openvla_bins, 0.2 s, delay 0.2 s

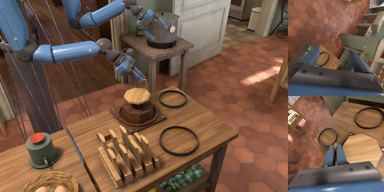R -14 -83 1117, 73 60 34, -22 67 -71, 12. L 82 -346 1291, 71 63 33, 66 -42 -62, 94. Base. Camera 743, -1 -82 -58

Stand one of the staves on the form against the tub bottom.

127 134 130 128 127 127 0 128 128 128 128 128 128 255 128 128 128
